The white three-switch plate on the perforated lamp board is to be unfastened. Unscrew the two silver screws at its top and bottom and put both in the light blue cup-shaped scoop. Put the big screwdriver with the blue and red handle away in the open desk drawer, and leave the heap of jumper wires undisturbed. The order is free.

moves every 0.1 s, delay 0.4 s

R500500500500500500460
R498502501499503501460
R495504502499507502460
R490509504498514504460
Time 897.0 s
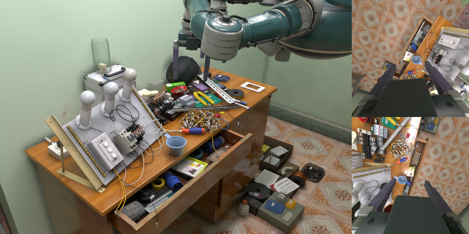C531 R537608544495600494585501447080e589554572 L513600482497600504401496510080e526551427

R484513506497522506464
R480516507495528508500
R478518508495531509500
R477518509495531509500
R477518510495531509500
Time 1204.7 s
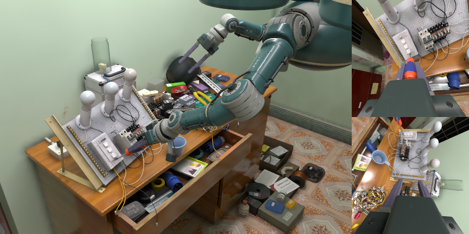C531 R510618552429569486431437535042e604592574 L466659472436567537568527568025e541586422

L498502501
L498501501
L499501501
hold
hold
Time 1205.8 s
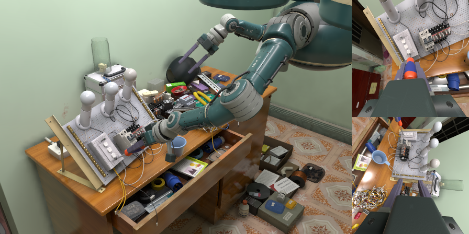C531 R510618552429569485431437535042e604592574 L466659472436567538564519574025e541587423

L500502500542458477500
L500502501542459477500
L500501501541459477500
L500501501541459477500e519528523
L500501502542458477500
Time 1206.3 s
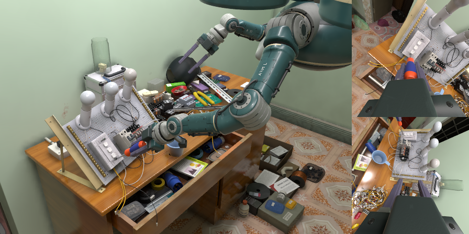C531 R510618552429569486431437535042e604592574 L466660471436566539492444582025e547595424

L500501502542458477500
L500501502541459477500
L499501501541460478500
L500501502542459478500
L499501502541458477500
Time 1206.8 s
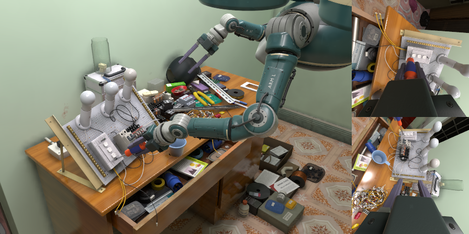C531 R510618552429569486431437535042e604592574 L466660471434565539429429498025e557607433

L499500502541458477500
L499500502542459477500e498506536
L499500501541459478500
L499500502541459477500
L498500501541459477500
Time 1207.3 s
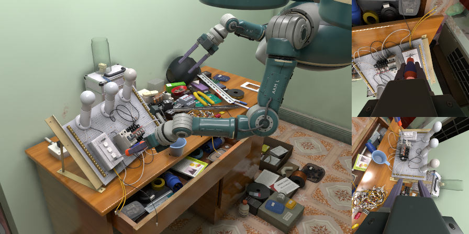C531 R510618552429569486431437535042e604592574 L466660472433565537446492416025e562615448

L498500501541459477500
L498500501541459477500
L499500501540459478500
L499500501541459477500e492496511
L498500500542459477500e496499499
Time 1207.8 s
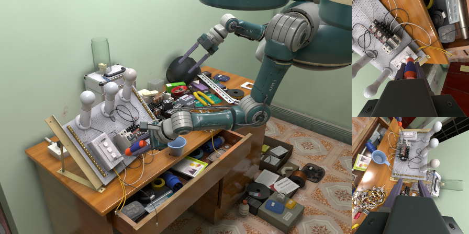C531 R510618552429569486431437535042e604592574 L466660472434566536524563426025e560617465

L498501500542460477500e497500494
L498501500541459477500e498500496
L499501501541459477500e498500497
L499501500541459477500e498500497
L499501500541460477500e497499498
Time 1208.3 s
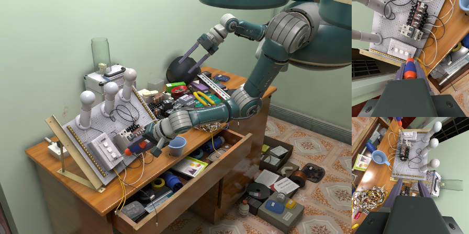C531 R510618552429569485431437535042e604592574 L466659472435567536576563519025e555615473

L499501500541460477500
L499501500541459477500
L499501500538462478500
L499501500525476486500
L499501501510490494500
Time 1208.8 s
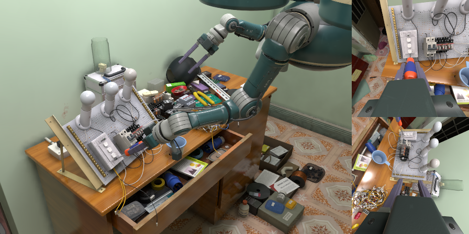C531 R510618552429569485431437535042e604592574 L466659471436566538544491589025e555615471

L499501501
hold
hold
L502499499
L504496498497504502500
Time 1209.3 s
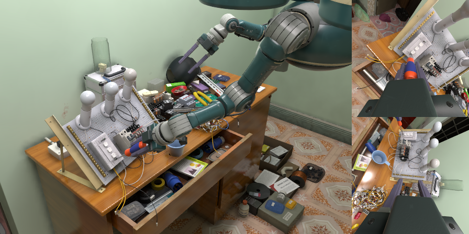C531 R510618552429569485431437535042e604592574 L466660471436566539488440579025e551612478

L503496498483517510500
L500497498468531518500
L500499500461539522500
L500499500460541523500
L500499500459541523500
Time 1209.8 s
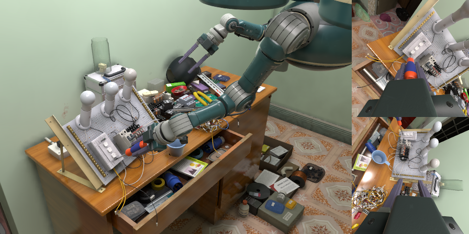C531 R510618552429569486431437535042e604592574 L467659471436566540489441580025e551612478

L500499501460541523500
L500499501460541523500
L501500500460541523500
L501500501460540523500
L501500501459541524500
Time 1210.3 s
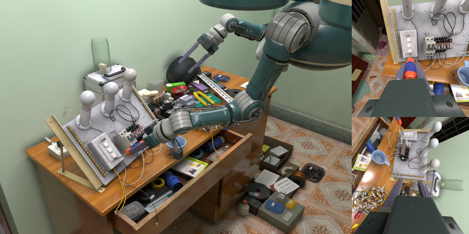C531 R510618552429569485431437535042e604592574 L467658471436567538557508582025e557616467

L500500500460541523500
L500500500459541523500
L501500500460540523500
L501500500460541523500
L501501499460541523500
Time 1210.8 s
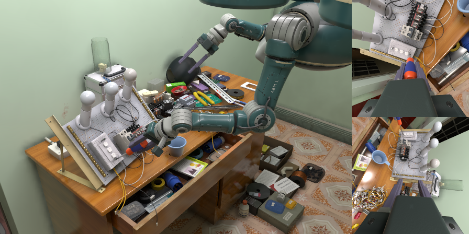C531 R510618552429569485431437535042e604592574 L467658472435567536572570499025e562616453

L500501499460541523500
L501501500460540522500
L500500499459540523500
L500499499460540523500
L500500499459541523500
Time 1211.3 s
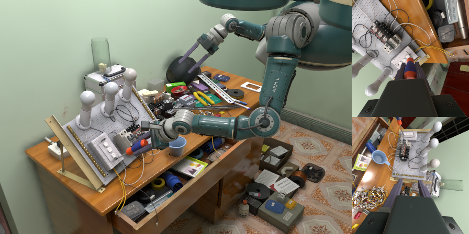C531 R510618552429569485431437535042e604592574 L467658471433565536507553416025e561610437

L499500499459541522500
L499500499460541522500
L500499499460541522500e488485493
L500499499460540522500e494493497
L499499500460540523500e495495499
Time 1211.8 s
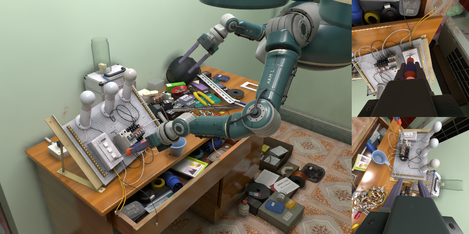C531 R510618552429569485431437535042e604592574 L468659471433564537437476426025e554600425

L498499499459541523500e495493498
L499499500459541523500e494494499
L499499500459541523500e494494499
L499499501459541523500e495495499
L499499500460540523500e497497500
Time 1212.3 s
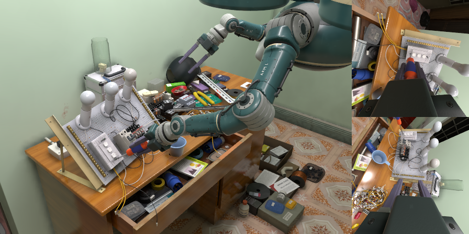C531 R510618552429569486431437535042e604592574 L467659471435565539437425518025e548592422

L500499501459541523500e497497500
L500499501459541523500
L500500501459541523500e493493499
L500500501462538521500
L499501501475525514500
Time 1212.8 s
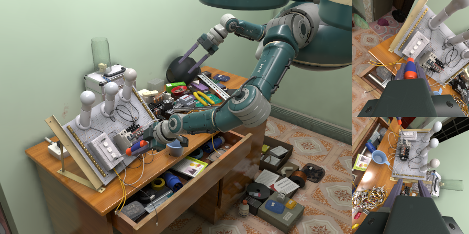C531 R510618552429569486431437535042e604592574 L467658471436566539508455589025e545590421

L498501501
L499501500
L499500500500500500500
hold
hold
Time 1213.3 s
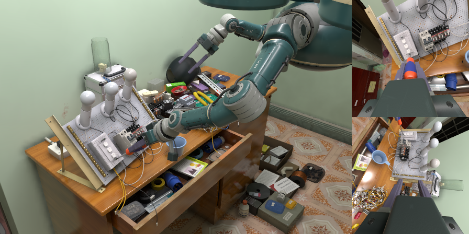C531 R510618552429569486431437535042e604592574 L467658471436567538568526569025e542587421

hold
L500501501
L499502501
L498502501
L498502501
hold
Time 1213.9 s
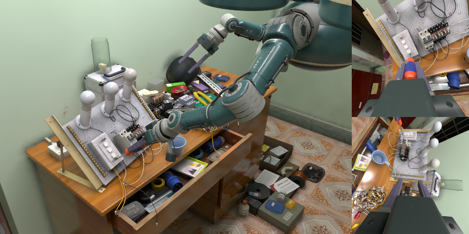C531 R510618552429569486431437535042e604592574 L466659471436567537568527568025e541587422

L499501501
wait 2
L499501500516484491500
L499501500532467482500
L499501500541459477500
L499501500541459477500
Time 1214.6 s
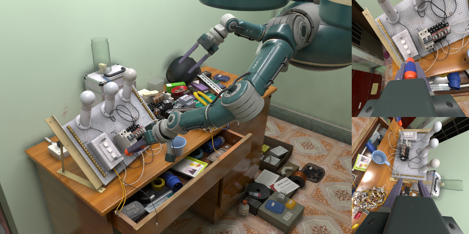C531 R510618552429569485431437535042e604592574 L466659472436567538568527568025e541587422

L499502500541459477500
L500502500542458477500
L500502501542458477500
L500502501542458477500
L500501501541459477500
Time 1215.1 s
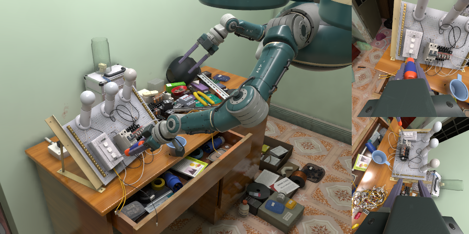C531 R510618552429569485431437535042e604592574 L466659471436566539526471592025e545592423

L499501501541459477500
L500501501541459477500
L500501502541459478500
L500501502541459478500
L500501502541459477500e508516534
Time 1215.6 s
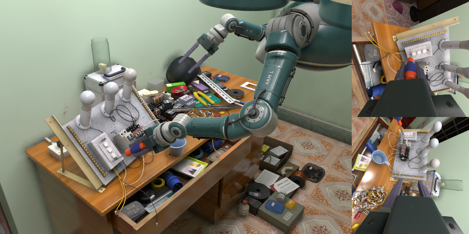C531 R510618552429569486431437535042e604592574 L466660471435565539447424538025e554603428

L499501502542459477500
L499501502541459477500
L499501502541459478500
L499500502541459477500e498506535
L499500502541459477500
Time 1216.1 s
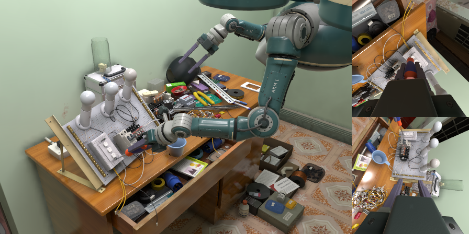C531 R510618552429569486431437535042e604592574 L466660472433565538429461441025e561613443

L499500502540460477500
L499500501541459477500
L499500501541459477500e488495531
L498500501541459477500
L499500501540459477500e490495517
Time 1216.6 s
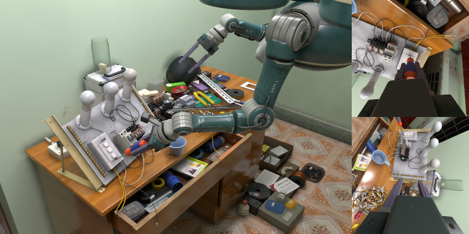C531 R510618552429569486431437535042e604592574 L467660472434566536491541409025e561617460

L499501501541459477500e495498504
L499501500541459477500e497500497
L498501500541460477500e497499496
L498501500541460477500e497499496
L499501500541459477500e498500496
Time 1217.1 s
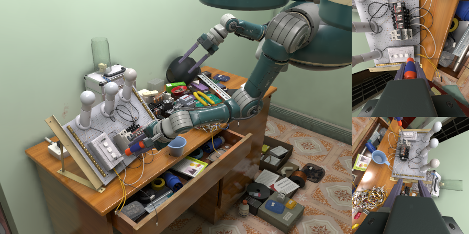C531 R510618552429569486431437535042e604592574 L466659472435567536564574477025e556615473

L499501500541459477500e498500496
L499501500541460477500e497499499
L499501500541460477500
L499501500541460476500
L499501500538462478500
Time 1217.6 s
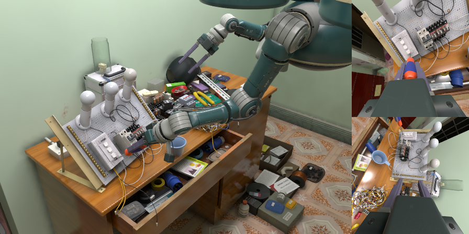C531 R510618552429569485431437535042e604592574 L466659472436567538566524571025e555615472

L499501501524476486500
hold
L499501501502498499500
hold
hold
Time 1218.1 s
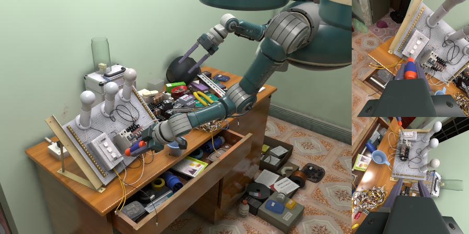C531 R510618552429569486431437535042e604592574 L466659471436566539498447585025e551612477

L501498499
L504496498496504502500
L503496498483517509500
L501498498469531518500
L499498499461539523500
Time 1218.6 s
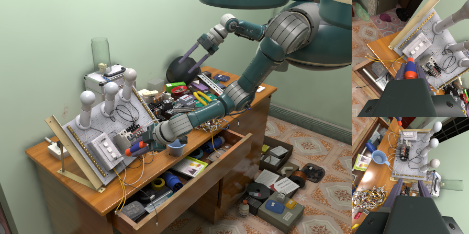C531 R510618552429569485431437535042e604592574 L466659471435566539487440579025e551612478

L500499500459541523500
L500499501459541523500
L500499501460541523500
L500499501460541523500
L500500500460541523500
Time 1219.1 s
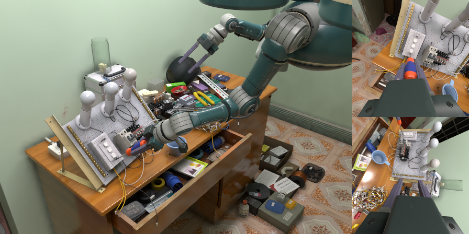C531 R510618552429569485431437535042e604592574 L467658471436566539529475592025e555615473

L501500500459541523500
L501500500459541524500
L501500501460541523500
L501500500460541523500
L500500500460540523500
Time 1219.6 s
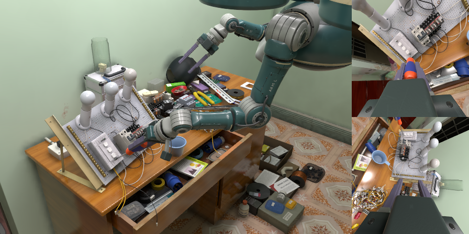C531 R510618552429569485431437535042e604592574 L467658471436567537577551539025e560617459

L500500500460541523500
L500500500459541523500
L501500499459541523500
L501501499459541523500
L500501499460541522500
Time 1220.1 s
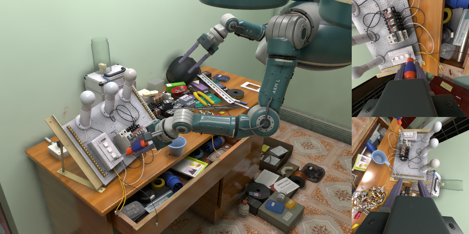C531 R510618552429569485431437535042e604592574 L468658471434566535540571441025e562614444

L500500499460540522500
L500500499460541523500
L500500499460541522500
L499499499460541522500
L499499499460541523500e488485493
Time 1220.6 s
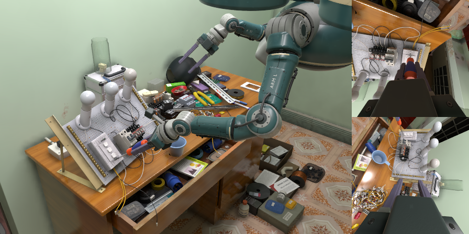C531 R510618552429569485431437535042e604592574 L468659471433565536460509409025e557605429

L500500499460541523500e494493497
L500500500460540523500
L499499500459540523500e494493499
L498498500459541523500e496496499
L499499500459541522500
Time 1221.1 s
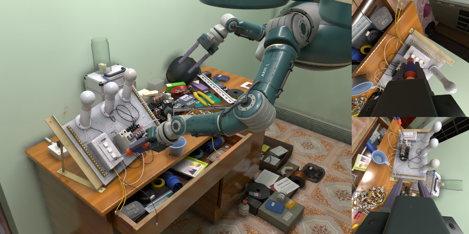C531 R510618552429569485431437535042e604592574 L467658471434564539426437478025e549593422

L499499500459541523500e496496499
L499498501459541523500e498498500
L501500501460541523500e499499501
L499499501459541523500
L500500500459540523500
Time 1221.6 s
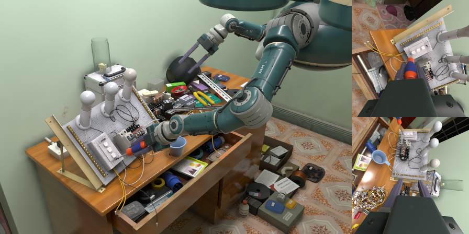C531 R510618552429569486431437535042e604592574 L467658471436566539475433570025e546590421

L500499501462538522500
L499500501476525514500
L498501501491510505500
hold
hold
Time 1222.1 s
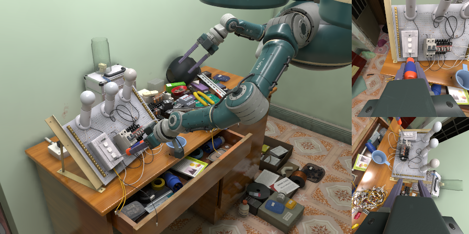C531 R510618552429569486431437535042e604592574 L467658471436567538553503585025e543587421

L500500500
hold
hold
L499501501
L498502501
L497502501
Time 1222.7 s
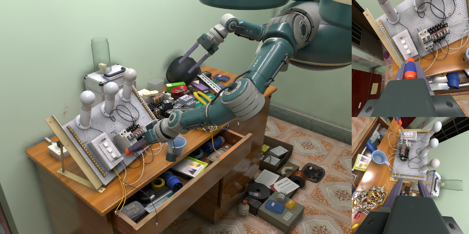C531 R510618552429569486431437535042e604592574 L467658471436567538568527568025e541586422

L498502500
L498502501
hold
hold
L500500500
L501498499
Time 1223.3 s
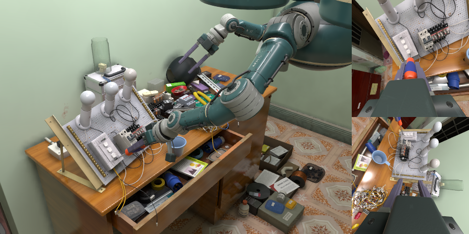C531 R510618551429569485431437535042e604592574 L466659472436567538569526568025e540586422

hold
L500499499
L499501501
L498502501
L498502501
hold
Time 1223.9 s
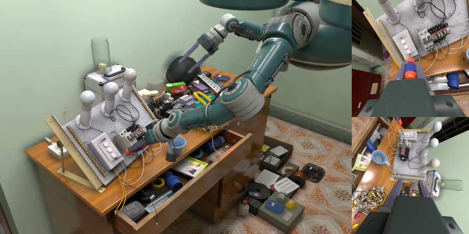C531 R510618552429569486431437535042e604592574 L467658471436567538568527568025e541585422

hold
L499501500516484491500
L499501500532468482500
L499501500540460478500e513517502
L499501500540459477500
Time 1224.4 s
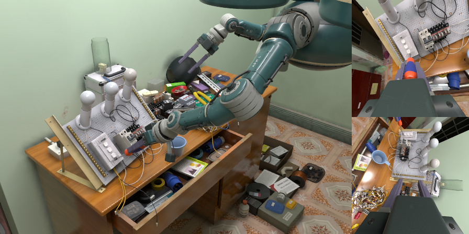C531 R510618552429569486431437535042e604592574 L466659472436567538568527568025e540586422

L499502500541458477500
L499502500542458477500
L500502500542458477500
L499502500541458477500
L499501501541458477500
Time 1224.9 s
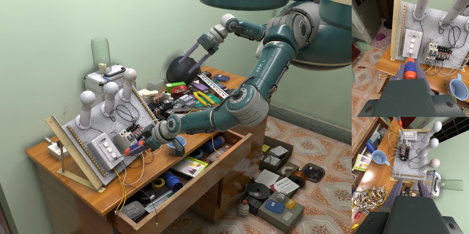C531 R510618552429569486431437535042e604592574 L466659471436567539526471592025e545591423

L500501501541459477500
L500501501541459477500
L500501501541459478500
L500501502541459478500
L500501502541459478500
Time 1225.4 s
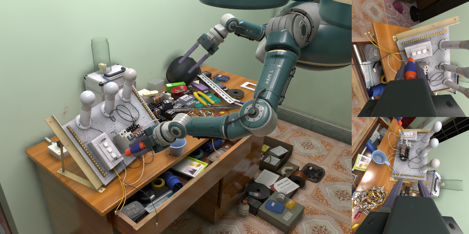C531 R510618552429569486431437535042e604592574 L466659471435565539447424538025e554603428

L499501502541459477500
L499500502541459477500
L499500502541459477500e500509536
L499500501541459477500
L499500501540459478500
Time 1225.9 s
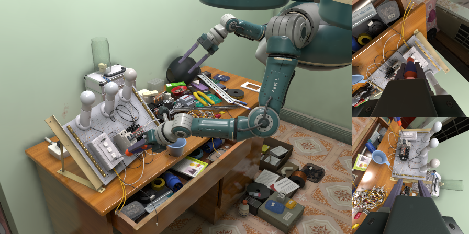C531 R510618552429569486431437535042e604592574 L467660471433564538429461441025e561613442

L499500501540459478500
L498500501541459478500
L498500501541459477500e487496531
L498500501540460477500
L498500501540459477500e488494520
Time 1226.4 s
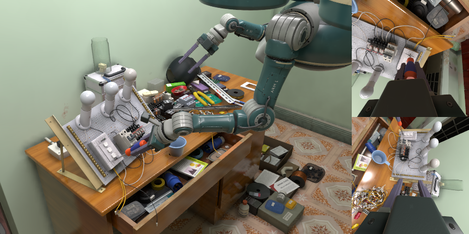C531 R510618552429569486431437535042e604592574 L467659472434566536491541409025e561617459

L498500500541459477500e493497507
L498501500541460478500e497500497
L498501500541460477500e498501494
L498500500540459477500e498500495
L498501500541459476500e497499498
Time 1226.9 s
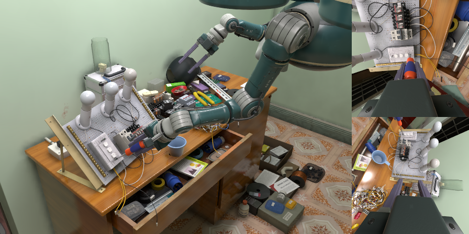C531 R510618552429569486431437535042e604592574 L466659472435567536564574478025e556615473

L499501500541459477500e497499498
L499501500541460477500e497499499
L499501500540459477500
L499501500541459477500
L499501500538462478500
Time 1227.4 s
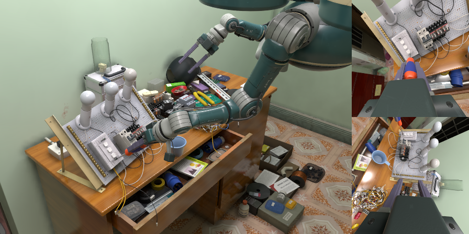C531 R510618552429569486431437535042e604592574 L466659472436567538566524571025e555615472

L499501500525476486500
hold
hold
hold
L501498499
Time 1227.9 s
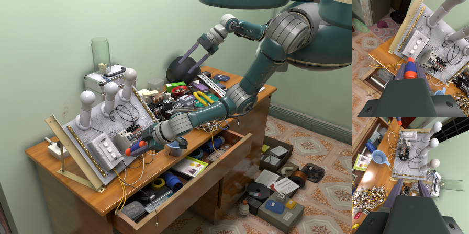C531 R510618552429569486431437535042e604592574 L466659471436566539498447585025e551613477

L503496498497503502500
L503496498484517509500
L501497498469531518500
L500498498461539522500
L500499500459540523500
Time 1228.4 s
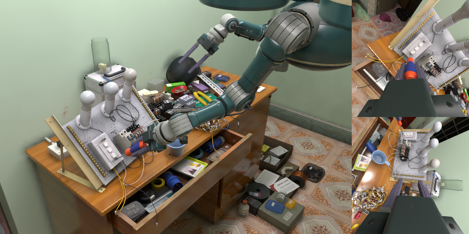C531 R510618552429569485431437535042e604592574 L466659471436566539488441579025e551612478

L499499500459540523500
L500500501460541523500
L500500501460541523500
L500500501460541523500
L501499501459541524500
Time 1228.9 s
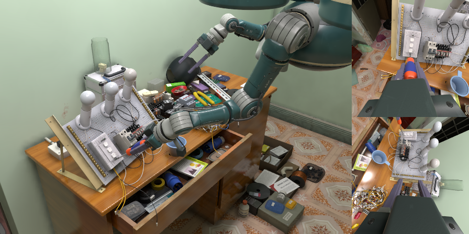C531 R510618552429569485431437535042e604592574 L467658471436567538544491589025e556615470

L501499500459541524500
L501500500460541523500
L500500500460541523500
L500500500459541523500
L501501500460541523500
